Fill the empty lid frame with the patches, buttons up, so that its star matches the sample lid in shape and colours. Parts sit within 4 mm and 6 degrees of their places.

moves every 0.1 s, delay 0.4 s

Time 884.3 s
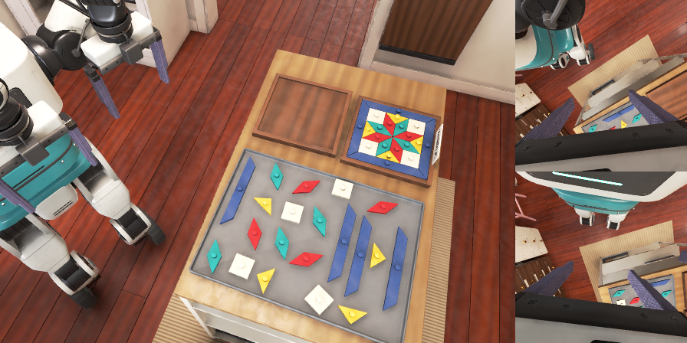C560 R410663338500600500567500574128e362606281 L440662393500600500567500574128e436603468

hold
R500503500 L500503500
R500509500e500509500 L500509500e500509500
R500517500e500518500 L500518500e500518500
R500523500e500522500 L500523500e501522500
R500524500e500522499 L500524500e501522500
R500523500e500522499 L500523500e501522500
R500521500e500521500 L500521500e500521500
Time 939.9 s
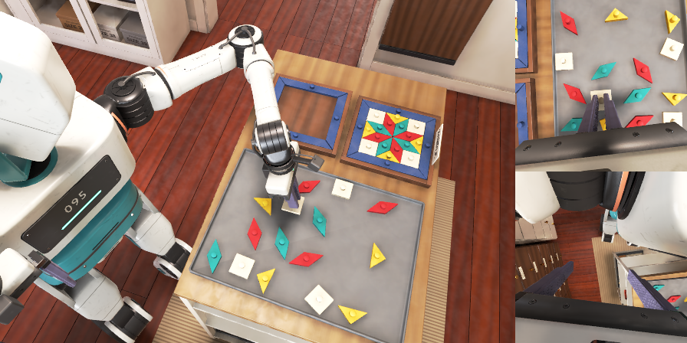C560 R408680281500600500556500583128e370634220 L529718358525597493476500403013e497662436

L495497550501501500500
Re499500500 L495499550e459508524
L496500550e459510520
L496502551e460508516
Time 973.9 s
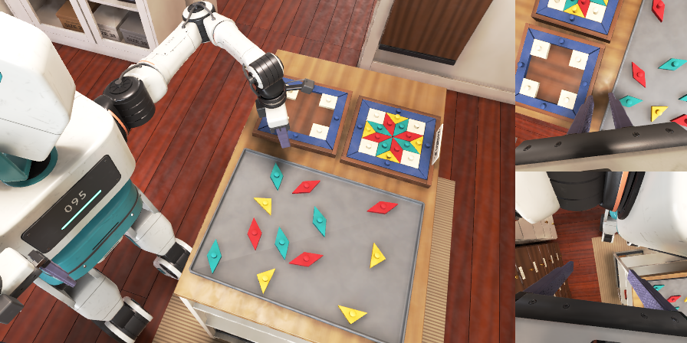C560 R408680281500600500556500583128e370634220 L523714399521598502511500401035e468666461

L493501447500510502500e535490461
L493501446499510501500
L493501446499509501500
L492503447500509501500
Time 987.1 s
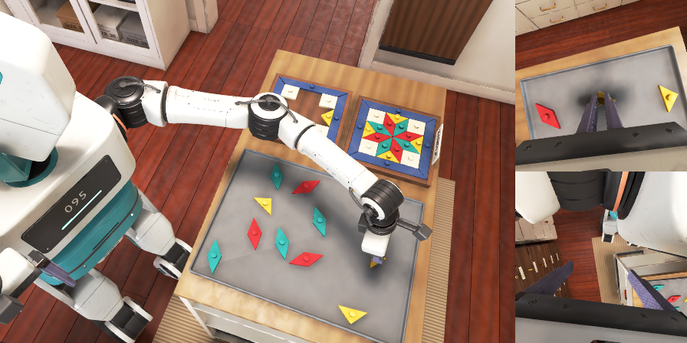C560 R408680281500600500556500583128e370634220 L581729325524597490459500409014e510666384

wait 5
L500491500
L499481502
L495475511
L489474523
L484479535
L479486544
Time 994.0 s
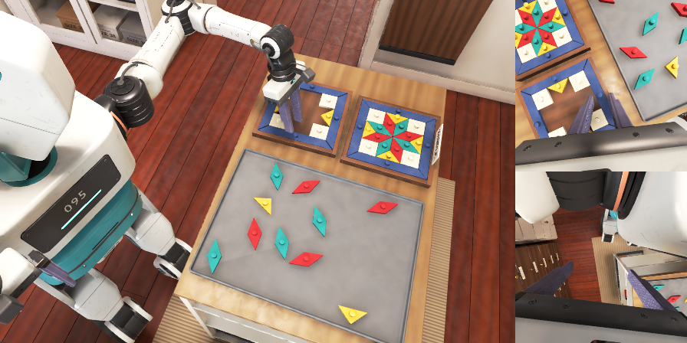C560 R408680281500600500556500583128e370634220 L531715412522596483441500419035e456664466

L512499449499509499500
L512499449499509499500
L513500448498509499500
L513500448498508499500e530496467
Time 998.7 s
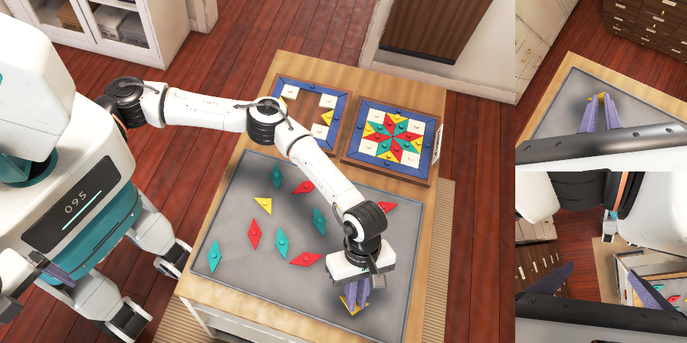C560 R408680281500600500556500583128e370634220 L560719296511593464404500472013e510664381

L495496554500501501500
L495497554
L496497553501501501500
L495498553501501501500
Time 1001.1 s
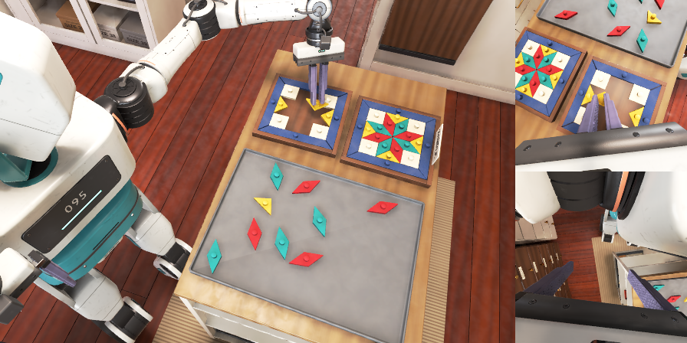C560 R408680281500600500556500583128e370634220 L548713437509593463403500478013e468663461

L500514504500500501500
L500508500
hold
hold
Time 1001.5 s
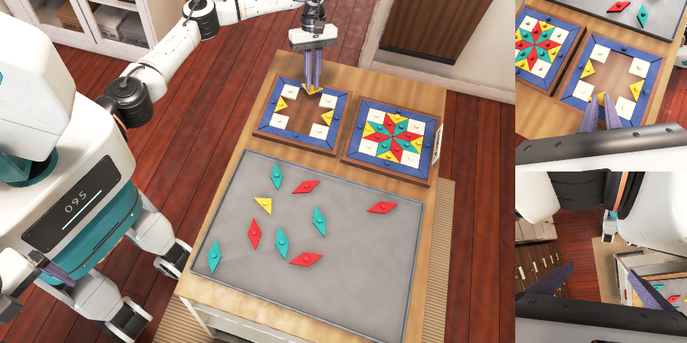C560 R408680281500600500556500583128e370634220 L546719454509593463403500478013e468663461

hold
L500500500
L500502500
L500504500
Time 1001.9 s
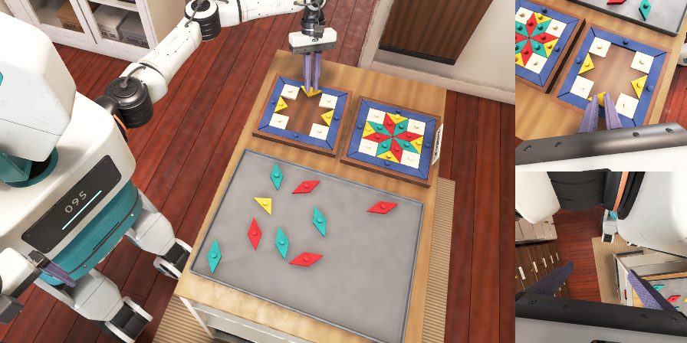C560 R408680281500600500556500583128e370634220 L546723455508593463402499478013e469663460

L500505500
L500505500
L500505501
L500504502
L500503502
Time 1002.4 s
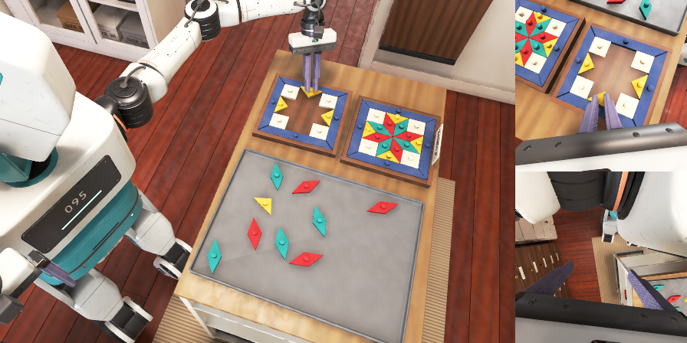C560 R408680281500600500556500583128e370634220 L546723455508593463403499478013e469663460

L500502501
hold
L500501500
hold
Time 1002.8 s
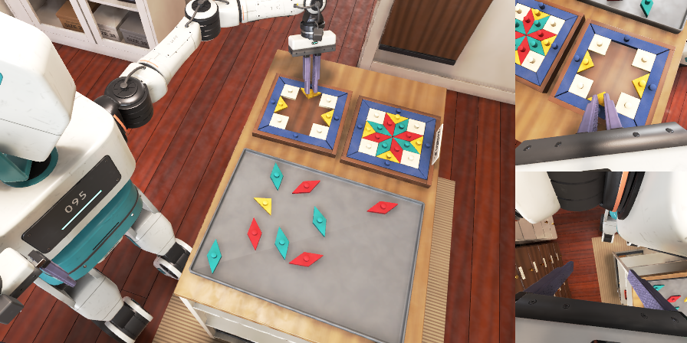C560 R408680281500600500556500583128e370634220 L546726456508593463403499478013e469663460

hold
L500500500500500500510
L500500500500500500508
hold
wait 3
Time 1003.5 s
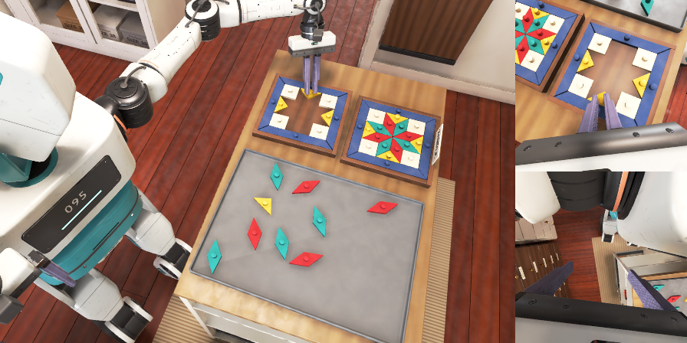C560 R408680281500600500556500583128e370634220 L546726456508593463402499478013e469663460

L500496500
L500488500500500499500
L498481494500501499514
L493479483500503500500
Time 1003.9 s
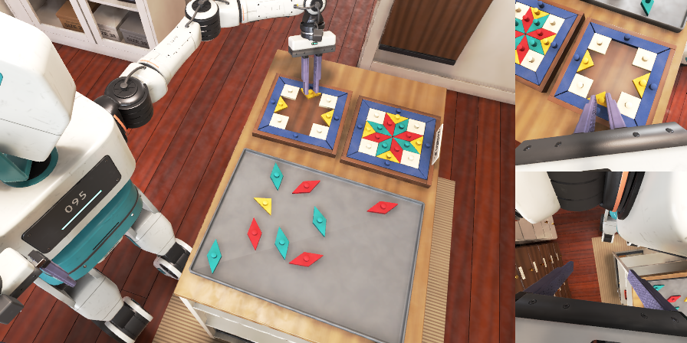C560 R408680281500600500556500583128e370634220 L546726456508593463403499478021e469663460

L489482470499505500500e488502506
L485487460498506500500e485503507
L483491455497507500500e486502506
L482494453497507500500e488501505
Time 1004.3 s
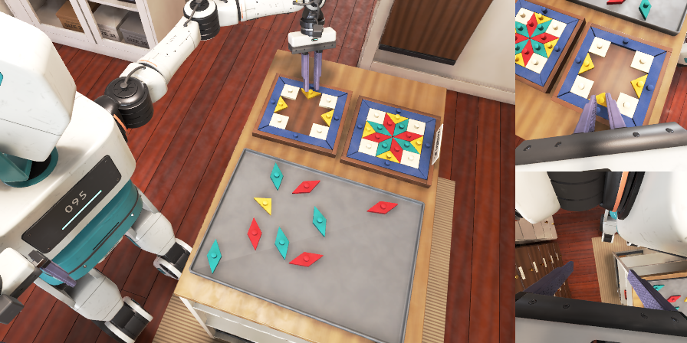C560 R408680281500600500556500583128e370634220 L546721455508593463402500478021e468663461

L481496453497507500500e491502504
L482498452497507500500
L482498452497507501500
L482499452497507501500
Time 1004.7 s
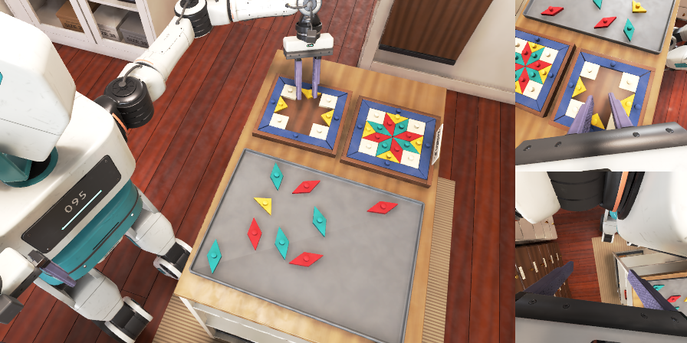C560 R408680281500600500556500583128e370634220 L540715439506592461401501487035e462663463

L482500452497507500500
L482500453497507500500
L482500453497507501500e510502497
L482501453497507501500e514502495
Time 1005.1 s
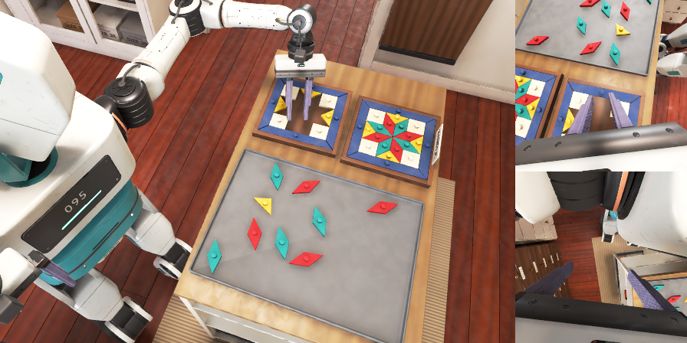C560 R408680281500600500556500583128e370634220 L532714417502591458400501497035e459664465

L482502453497507500500e514501494
L482504453497507500500e516500493
L482505454498506501500
L483506455498506501500
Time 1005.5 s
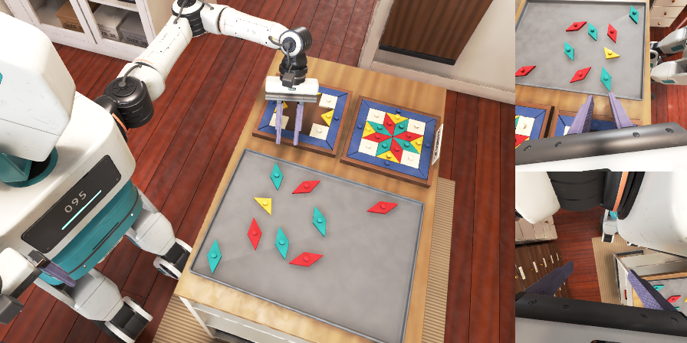C560 R408680281500600500556500583128e370634220 L524714396497589455400500508035e461664464

L485508460498505500500
L488510468498503500500
L492511479498502500500
L496512490
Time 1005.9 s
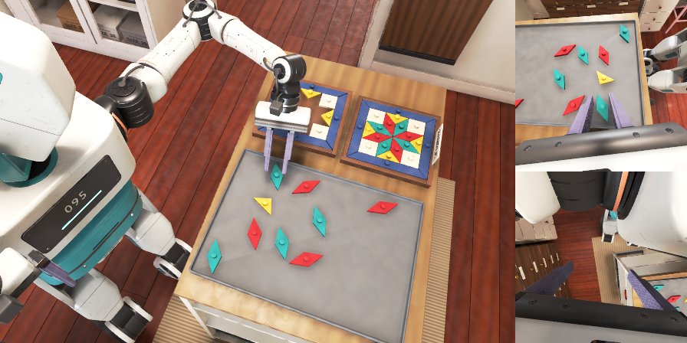C560 R408680281500600500556500583128e370634220 L516715375491588453402500518035e469664460

L499509497
L500504499
hold
hold
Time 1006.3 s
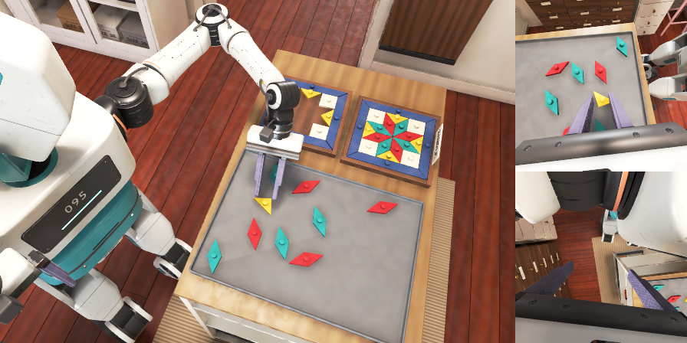C560 R408680281500600500556500583128e370634220 L510720361488587452403500524035e476664456

hold
L500506501
L501512501
L501513500
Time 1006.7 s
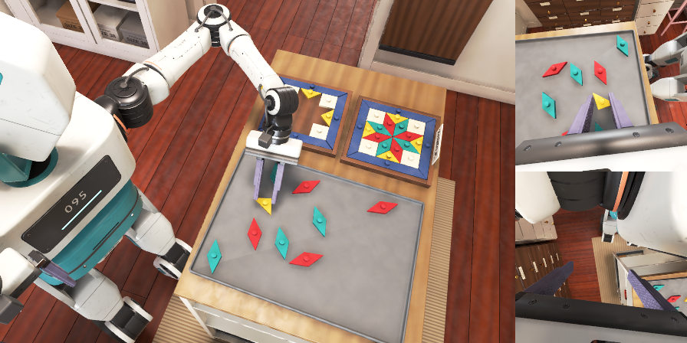C560 R408680281500600500556500583128e370634220 L510722360488587451403500524035e477664456

L500511500
L500506500
L500502500
hold
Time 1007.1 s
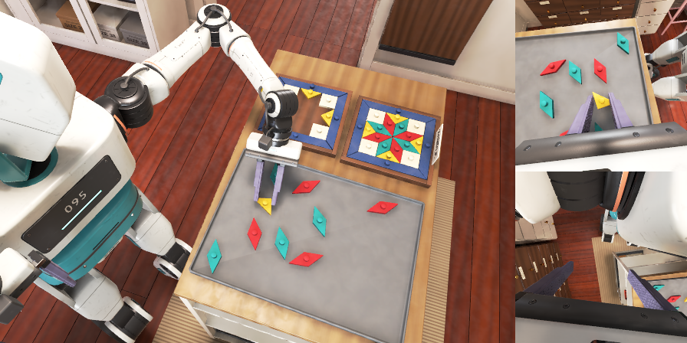C560 R408680281500600500556500583128e370634220 L510725360488586451403500524035e477664456

L500500500500500500472
hold
hold
hold
hold
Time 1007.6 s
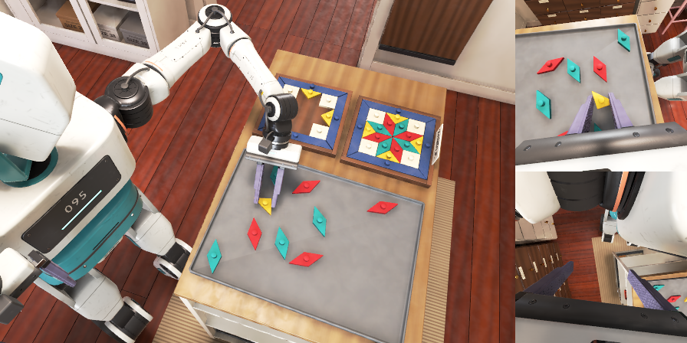C560 R408680281500600500556500583128e370634220 L510728360488586451403500524035e477664455

hold
hold
L500500500500500500504
hold
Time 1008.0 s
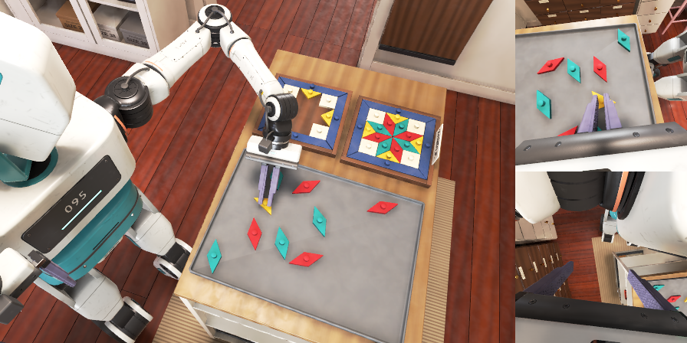C560 R408680281500600500556500583128e370634220 L510728360488586451403500524013e477664455

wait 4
L500491500
L501482502
L503474508500498500500
L507470517500495500500
L513475530500492501500
L517483541500490501500e476502514
L519489546500488500500e473503514
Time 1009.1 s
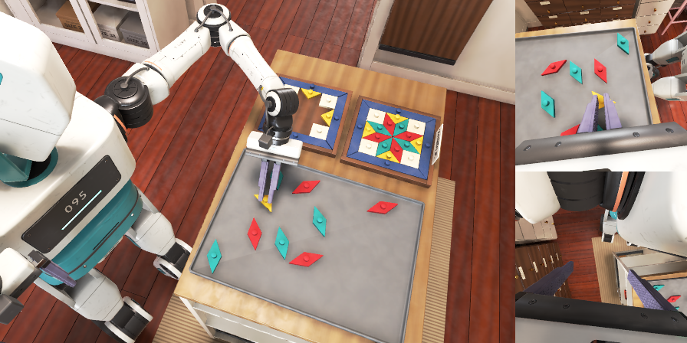C560 R408680281500600500556500583128e370634220 L511722361489587451403501524013e476664456

L520493547500488500500e475502513
L520496548501488500500e478501510
L520499548501488500500e481501507
L520502548501488500500e483501505
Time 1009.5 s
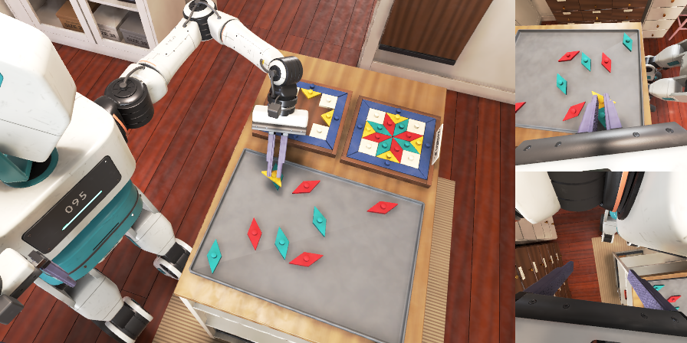C560 R408680281500600500556500583128e370634220 L517712376495586450401500510013e468663461

L520504548501488500500e486501504
L520507547501488500500e489501503
L519510544500490500500
L514516532500493500500
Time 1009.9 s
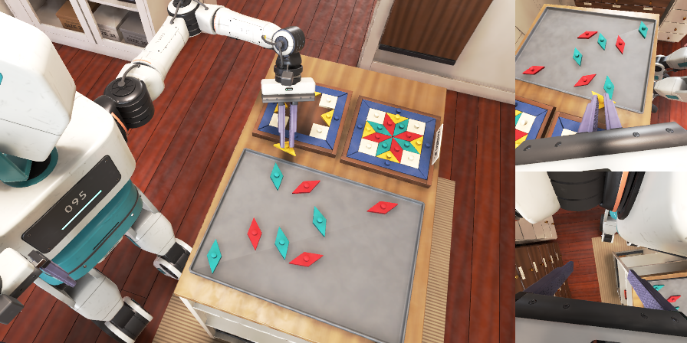C560 R408680281500600500556500583128e370634220 L526711397504586450400500491013e458664465

L508520520501496499500
L504518509
L501514503
L500508500
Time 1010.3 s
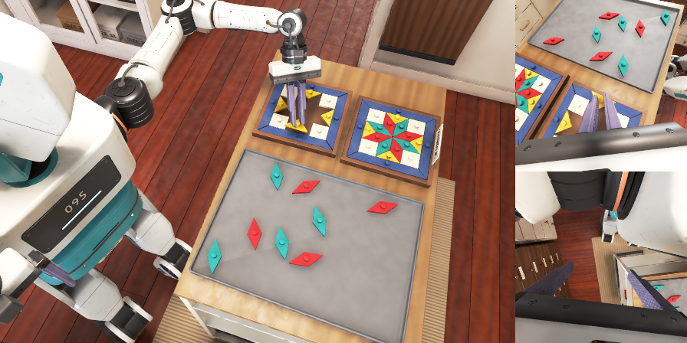C560 R408680281500600500556500583128e370634220 L534714417512586450403499476013e453665466

hold
hold
hold
L500501500
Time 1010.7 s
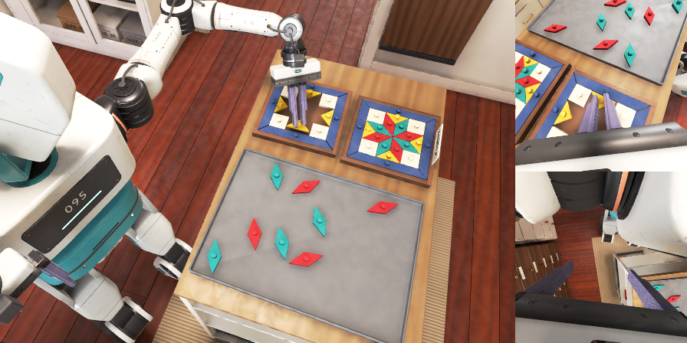C560 R408680281500600500556500583128e370634220 L535722421514586452404500473013e452664467

L500502500
L500504500
L500505500
L500505499
L499505498
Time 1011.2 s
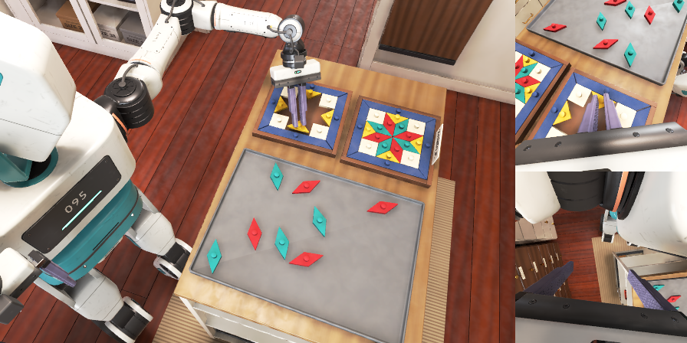C560 R408680281500600500556500583128e370634220 L535722421514586452404501473013e452664467

L499504498
L500503499
hold
L500501500
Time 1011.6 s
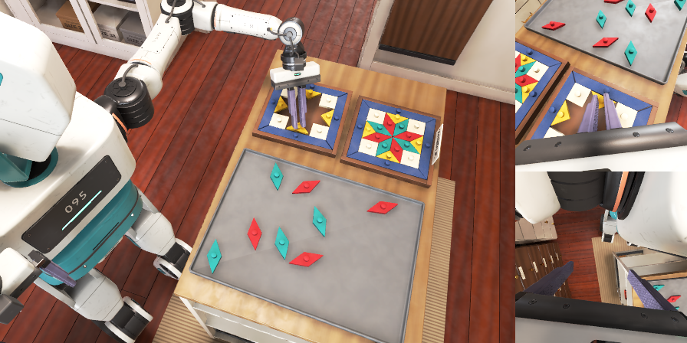C560 R408680281500600500556500583128e370634220 L535724420514586452404500473013e452664467

hold
hold
L500500500500500500510
L500500500500500500509
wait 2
L500495500
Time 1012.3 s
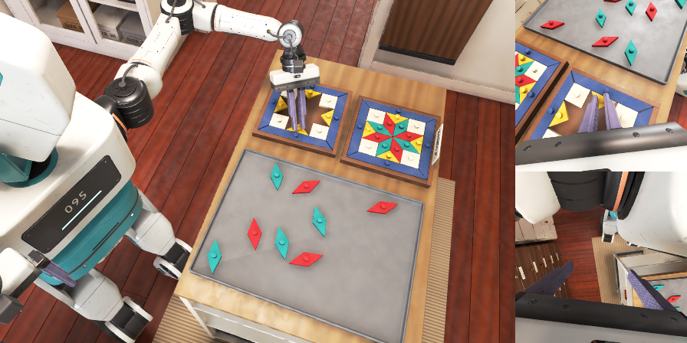C560 R408680281500600500556500583128e370634220 L535725420514586452404500473013e452664467

L500487500
L500481492501500500514
L500479478e508501499
L501482464501500501500e514501496
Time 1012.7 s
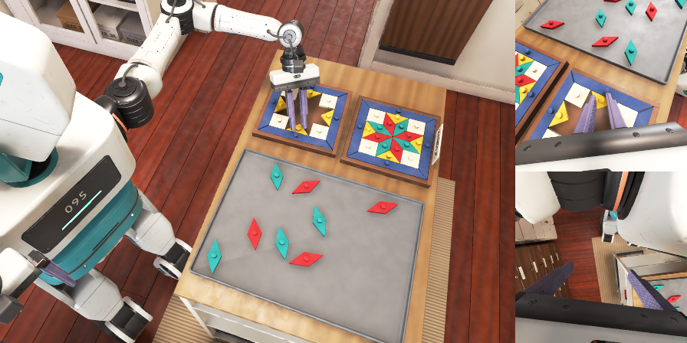C560 R408680281500600500556500583128e370634220 L535726420514586452404500473022e452664467

L501488453502500501500e519499494
L500493448502500501500e524498492
L500495447502500501500e527499490
L501496447502500500500
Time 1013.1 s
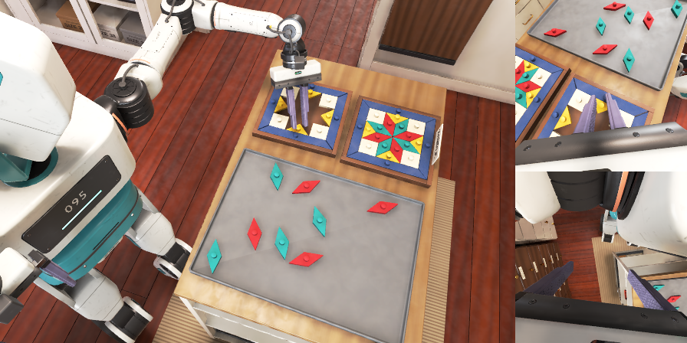C560 R408680281500600500556500583128e370634220 L535718416514587452404501473022e453664466

L500497447502500500500
L500499447502500501500
L500500447502500501500
L500500447
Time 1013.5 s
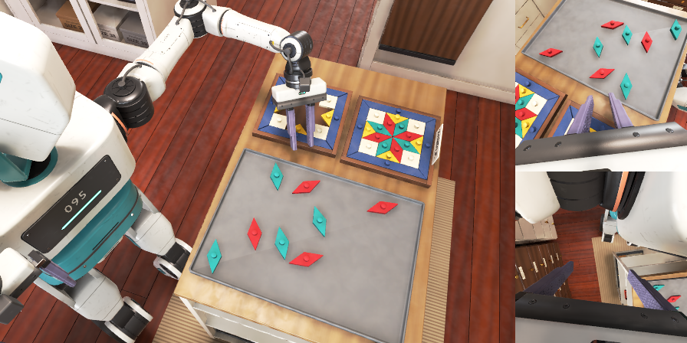C560 R408680281500600500556500583128e370634220 L535714393512589455404500473036e464664463

L500501447501499500500
L500502447502499500500
L501504447502500500500
Re499500500 L501505448502500500500e530498460
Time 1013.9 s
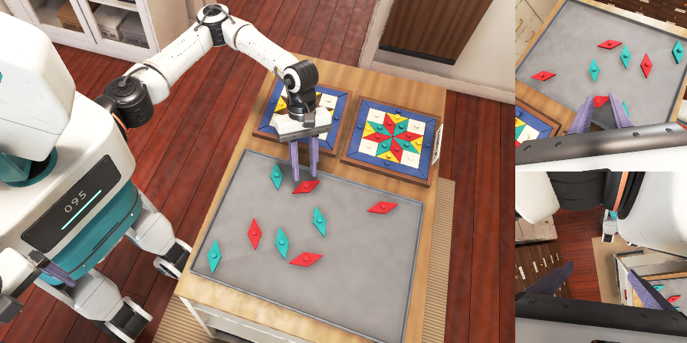C560 R408680281500600500556500583128e370634220 L536713370511591459404500473036e479663454

L500507449e526496458
L500508454501500500500e521500462
L500511462e515503468
L500513474500500500500
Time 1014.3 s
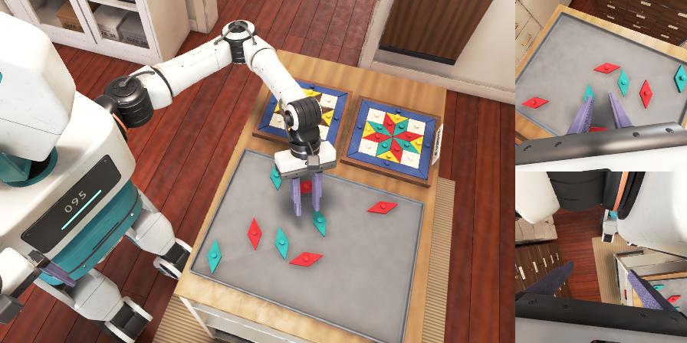C560 R408680281500600500556500583128e370634220 L536714346511592462404500473036e495664438

L500513488
L500510497
hold
hold
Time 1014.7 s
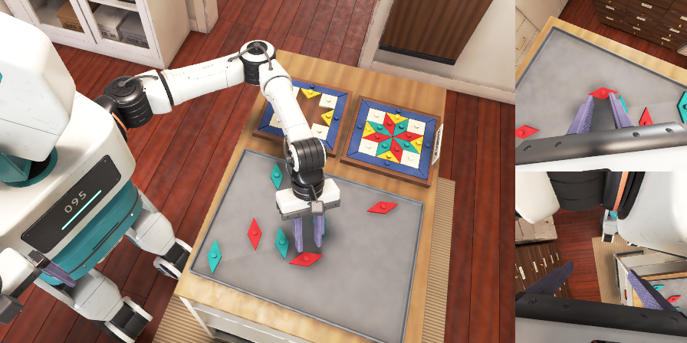C560 R408680281500600500556500583128e370634220 L536718325510593464404500472036e505663420

hold
L500506500
L500512500
L500514500
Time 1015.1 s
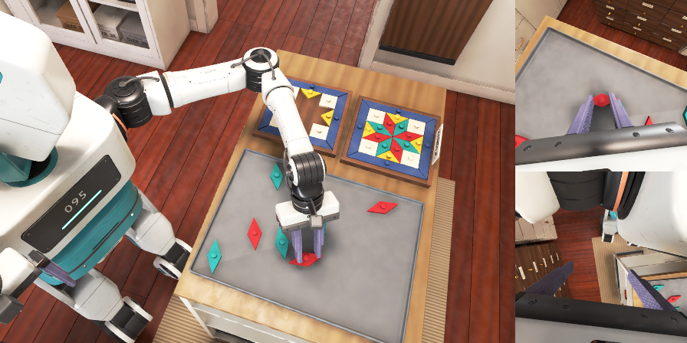C560 R408680281500600500556500583128e370634220 L536723322510593464404500472036e506665418

L500511500
L500506500
hold
hold
